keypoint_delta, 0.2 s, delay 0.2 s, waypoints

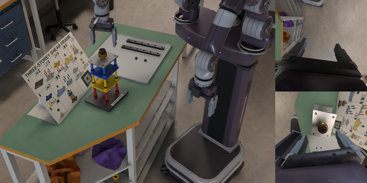R -177 909 1433, -1 100 -1, -98 -1 22, 94. L 228 956 1031, 0 100 0, 71 0 -70, 94. Base. Camera 2031, -1 65 76, 100 2 0

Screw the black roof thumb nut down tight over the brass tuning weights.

R574481531503500501503502502 L501500500499500500499500500 B500500500
